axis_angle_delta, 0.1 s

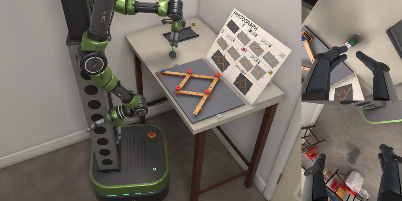R -82 -238 718, -52 -11 -85, 85 -6 -52, 126, tips 0 -75 146, 12 74 147, -12 74 147. L 309 231 892, -7 -4 -100, 41 91 -7, 20, tips 0 19 145, 12 -18 147, -12 -18 147. Base. Camera 127 -1245 1869, 1 73 -69, 100 -6 -4

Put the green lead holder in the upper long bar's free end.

right position: 0.0 0.0 0.0; rotation: 0.23 0.97 -0.12 0.1
left position: -0.7 0.3 -2.1; rotation: -0.60 0.80 0.05 0.5; gripper: 2.0; thumb: 0.0 0.0 0.0; index: 0.0 0.1 0.0; middle: 0.0 0.0 0.0
base: 0.0 0.0 0.0
